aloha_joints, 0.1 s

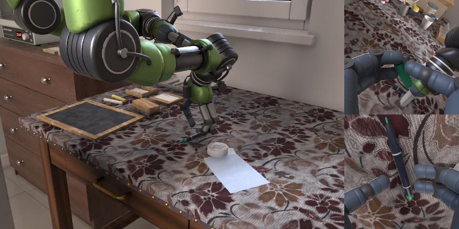R joints 0 -5 91 40 -77 99, 447 -152 23, 0 0 -100, -26 -97 0, 28, tips 0 -23 129, 12 22 131, -12 23 131. L joints -10 14 74 85 -104 26, 530 -87 221, 22 -90 -37, -89 -34 32, 3, tips 0 12 129, 12 -7 130, -12 -11 130. Torso joints 703. Camera -262 -691 418, 69 62 -37, 66 -75 -1
[-0.175, 0.249, 1.290, 1.480, -1.809, 0.449, 0.03, 0.000, 0.012, 0.129, 0.012, -0.007, 0.130, -0.012, -0.011, 0.130, 0.000, -0.080, 1.580, 0.694, -1.347, 1.725, 0.23, 0.000, -0.023, 0.129, 0.012, 0.022, 0.131, -0.012, 0.023, 0.131, 0.703]

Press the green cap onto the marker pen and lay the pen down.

[-0.175, 0.250, 1.289, 1.480, -1.809, 0.449, 0.00, 0.000, 0.008, 0.127, 0.012, -0.005, 0.129, -0.012, -0.004, 0.125, -0.029, -0.188, 1.686, 0.657, -1.202, 1.912, 0.22, 0.000, -0.023, 0.129, 0.012, 0.023, 0.130, -0.012, 0.023, 0.131, 0.703]
